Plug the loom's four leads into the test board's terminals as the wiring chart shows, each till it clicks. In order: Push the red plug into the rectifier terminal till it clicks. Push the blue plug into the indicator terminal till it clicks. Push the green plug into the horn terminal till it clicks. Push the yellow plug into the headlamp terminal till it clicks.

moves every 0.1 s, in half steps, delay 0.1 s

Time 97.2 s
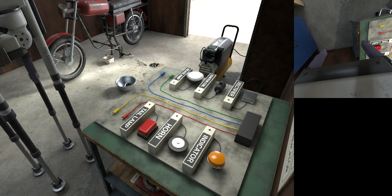C537 R414566345500600500555500584110e327529360

hold
B500501500
B500505499
B500510499
B499516499
B499521498
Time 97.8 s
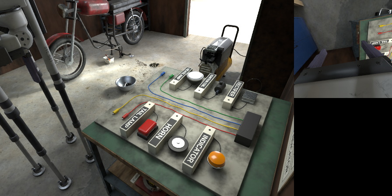C537 R415566346501600500555500583110e328529362

B499525497
B499529497
B499533497
B499536496
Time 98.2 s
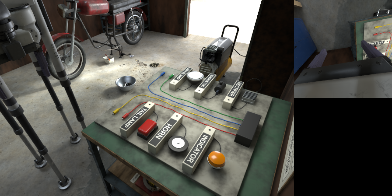C537 R420566356501600500556500583110e334529374

B498539496
B498541495
B498543495
B499543495
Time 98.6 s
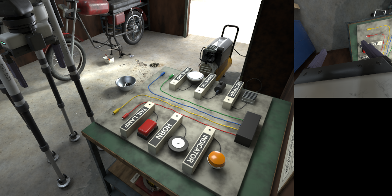C537 R427566369501600500557500582110e341529388

B498544496
B498544496
B498544495
B499542495
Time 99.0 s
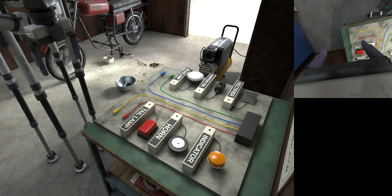C537 R435566383500600500558500582110e350529404

B499540496
B499537496
B498534496
B498530497
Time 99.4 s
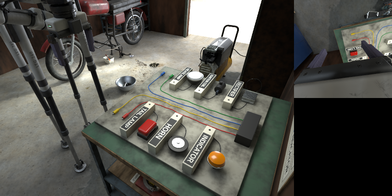C537 R443566396500600499559500581110e357529417

B499527498
B500522498
B500518498
B499513498
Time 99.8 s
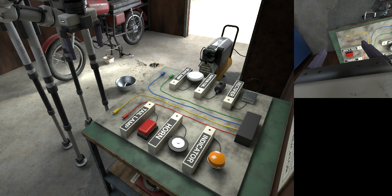C537 R447566404500600499559500580110e361529424

B499508499
hold
hold
hold
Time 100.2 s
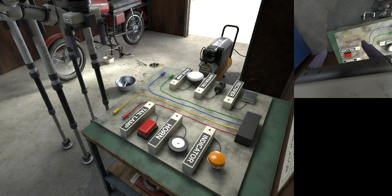C537 R449566407500600499560500580110e363529427

hold
hold
R505502497498506499486
R512504493497514495472
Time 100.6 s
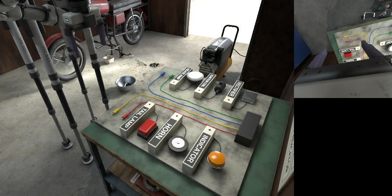C537 R449566406501600499560500580110e363529427

R520512490491526490500
R527524486486536487463
R531538483481546484500
R533548483479554483478
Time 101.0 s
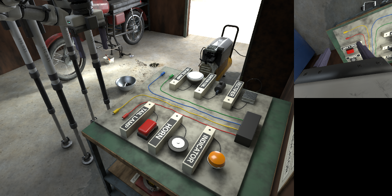C537 R454570404507599491576501565069e362529427

R531556483475556486500e504510493
R531560483474556488485e518522481
R531564485472558489500e534510479
R529566486471558491500e551492480
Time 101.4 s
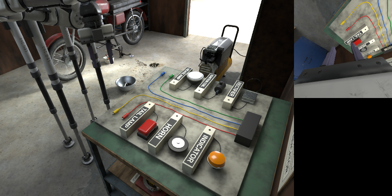C537 R460580401509596473594501535041e364531425

R527566484470558496500e570508469
R527568484471558500500e588532458
R529572484472558503500e605534457
R527576486472558505500e622516469
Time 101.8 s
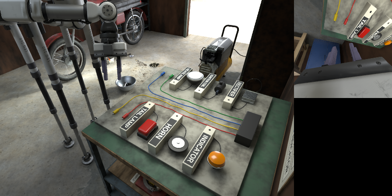C537 R466596397493586450599501488040e384535416

R524580487473554507500e624520477
R520584488475550509500e618536483
R514582492482540509500e599536490
R508570498488528507500e579522500
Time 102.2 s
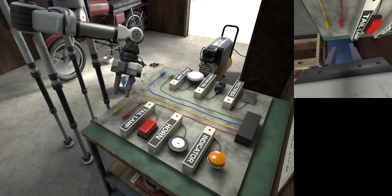C537 R471614394468575442587500451040e408541413

R502550499493516504500e551508503
R502532499496510501500e532500504
R500514500498504501500
R500506500
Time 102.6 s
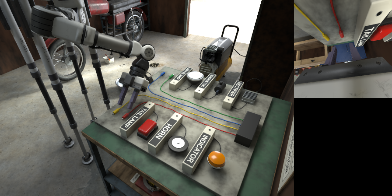C537 R472623394458571443581500441040e416542413

hold
hold
R499510498
R499522498500502500500
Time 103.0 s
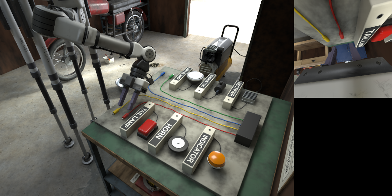C537 R472624394459571443581500442040e416543413

R499538496
R501546496499502498500
R499540498501502498500
R500526500
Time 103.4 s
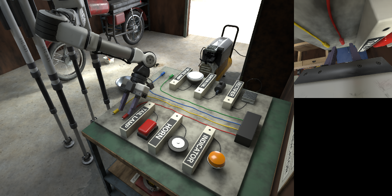C537 R472632393458571443580500440040e418548413

R500514500500500500500
hold
hold
R500500500500500500460
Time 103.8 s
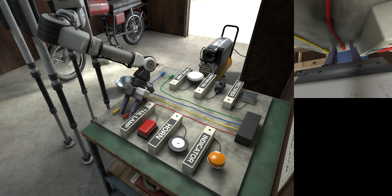C537 R472635393458571443580500440040e419549412

hold
hold
hold
hold
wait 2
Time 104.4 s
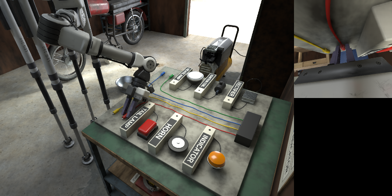C537 R472635393458571443580500440013e419549413

hold
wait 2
R502484499503504497500
R504468501507510494500
R516444500513518488500
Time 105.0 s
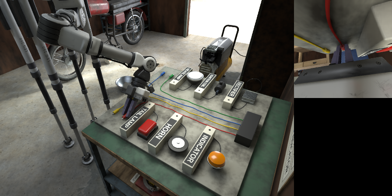C537 R472632393458572445579499439012e417547413

R533430501521526484500
R563420502524536475500
R586420504527542468500
R603430507526544464500
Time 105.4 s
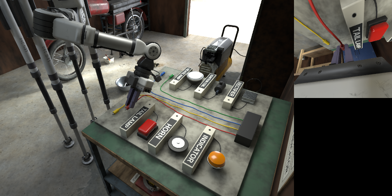C537 R482618393460585466564499423012e419544413

R612442507523544463500
R620454507520544459500
R624462508518544458500
R628470507513546455500
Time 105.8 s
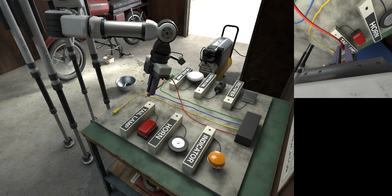C537 R506606395480598492536500407012e430547415

R630476506508546454500
R631484508504546453500
R631490508502544454500
R631496508498544453500
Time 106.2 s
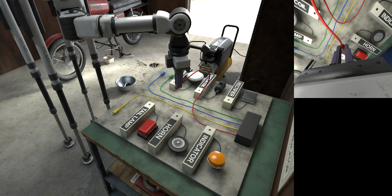C537 R533601397511599501503500400012e440550419

R631502508493546452500
R627510509489546453500e530528513
R620518509486544454500
R610526508482542457500
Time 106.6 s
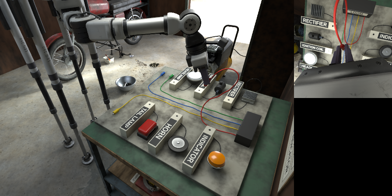C537 R559602399541591488470501405012e447555422

R593534508482538463500
R570540508483532469500
R547542506485526475500
R526536503488518485500
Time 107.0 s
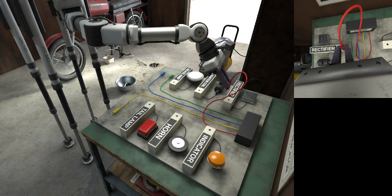C537 R577609400555576466446501416012e455560426

R511526503492510492500
R504514501495504495500
hold
R498502501500500500500
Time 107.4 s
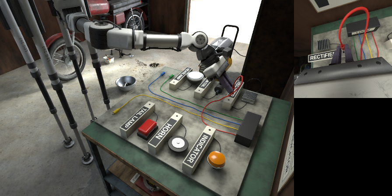C537 R579613400557570458441500420012e456562427

hold
R500500500
hold
R501502502
R499508504
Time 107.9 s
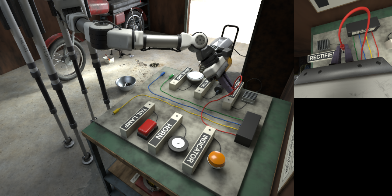C537 R579613400557571458441500420012e456562427

R500514506
R502520508
R502522508
R502520506
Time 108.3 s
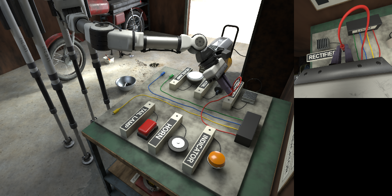C537 R579617401557571458441500420012e456564427

R501518504
R501514502
R500514500
R500514500
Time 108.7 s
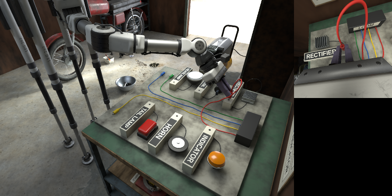C537 R580620402557571458441500420012e457565428

R500514500
R500520500
R500526500
R500526500
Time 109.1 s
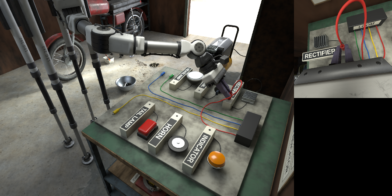C537 R579622402557570458441500420012e457567428

R502528499
R502532499
R502538499
R502542499
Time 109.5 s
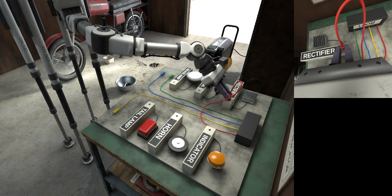C537 R579623402558569457440500420012e456568428

hold
hold
R502530499
R502516499
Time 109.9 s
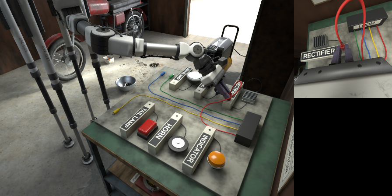C537 R579623402559568457441500420012e456568428

R502506499
R502496499
R502494499
hold
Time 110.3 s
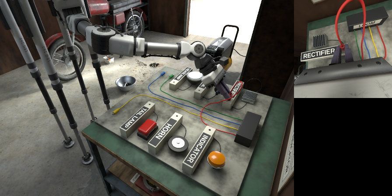C537 R580623402557571458441500420012e457567428

hold
R500496500499500498528
R500498500
hold
hold
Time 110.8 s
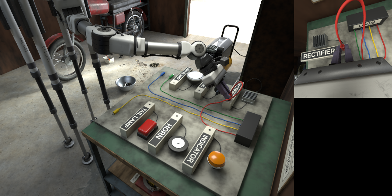C537 R580623402557571458441500420014e457567428

hold
hold
hold
hold
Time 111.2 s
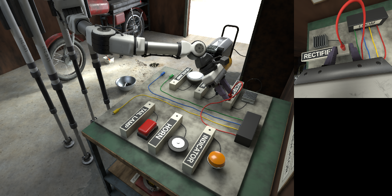C537 R580622402557570458441500420040e457567428

hold
R493488506503504503500
R485474512506508507500
R472454526512518513500
R457442541518528520500
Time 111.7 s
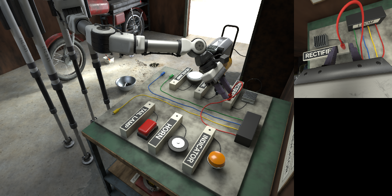C537 R578620403554573458438500421040e456565427

R443438559526536526500
R434442570531542531500
R431454576537544529500
R431464581540546526500
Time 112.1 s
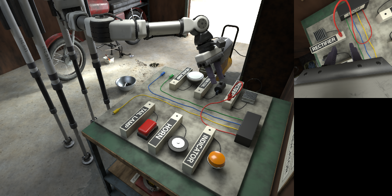C537 R565607416527589463419501442040e459554430

R431474581541546522500
R431482583543546520500
R429492583546548517500
R430498585547548512500
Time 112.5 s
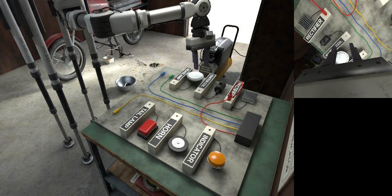C537 R553602431507598483406501467040e459552430

R431504583548546508500
R431510583549546505500
R431516583548546502500
R432520585547546498500
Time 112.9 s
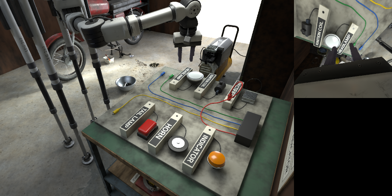C537 R538602448501599515400501501040e450559423

R433528582547546491500
R436534579546546488500
R443544571544544486500
R450548561540540485500
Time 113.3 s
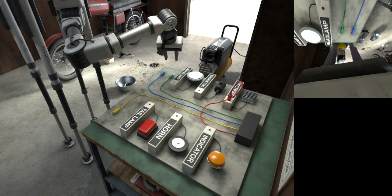C537 R523609467519587546407501537040e424582415

R465550547533532485500
R475548531525526487500
R488540518516518491500
R496528507509510494500
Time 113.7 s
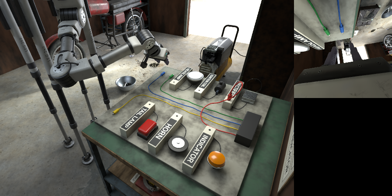C537 R516620475539573556418500557040e408600419

R499514502
hold
hold
hold
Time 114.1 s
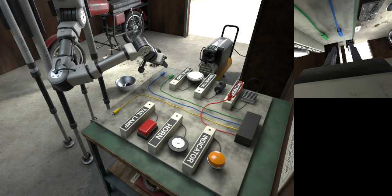C537 R516622476542571557419500559040e406602420

R500508500
R500518500502502499500
R501532498
R501540498500502500500
R501544498
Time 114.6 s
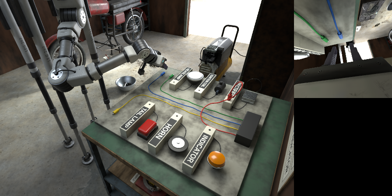C537 R516626476543570557420500560040e405604421

R499542498
R499530498
R500518500
R500510500
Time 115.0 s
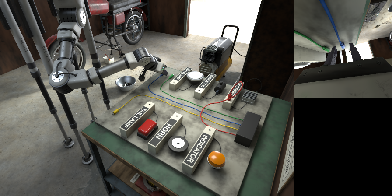C537 R516635475543571557420500560040e404607423

R500504500
hold
R500500500500500500460
hold
hold
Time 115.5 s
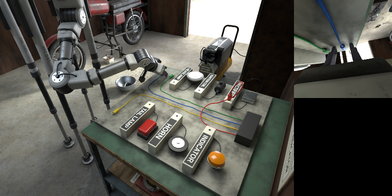C537 R516636475543571557420500560040e403607424

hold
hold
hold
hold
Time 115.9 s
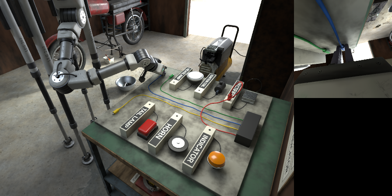C537 R516636475543571557420500560012e403607424

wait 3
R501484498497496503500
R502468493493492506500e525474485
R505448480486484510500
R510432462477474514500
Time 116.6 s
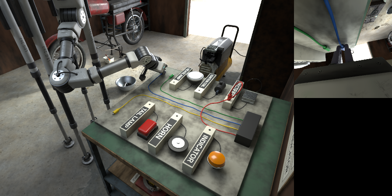C537 R516631474538574556418500557012e409602420

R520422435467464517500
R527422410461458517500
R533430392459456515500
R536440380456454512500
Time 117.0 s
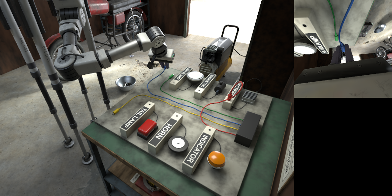C537 R520617462518587546407500537013e422583415

R538452372455454508500
R538462365454454504500
R539470361452456500500
R541478359453456496500
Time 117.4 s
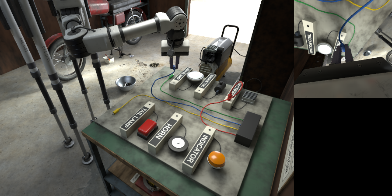C537 R529604433500599515400500500012e440558418

R540486355452454492500
R542492354451454488500
R542498354454454483500
R540504357456454481500
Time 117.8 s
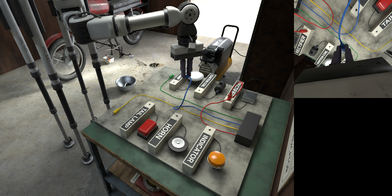C537 R536601407504599487404501471012e444552420

R539514359456454477500
R536520366460454474500
R531530378464456473500
R528536395467460471500
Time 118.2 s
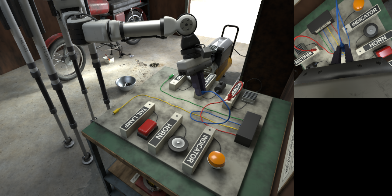C537 R546603375530587462421501438012e438556418

R520544422474466474500
R513546447480472479500
R507540471488480485500
R503532487493488489500
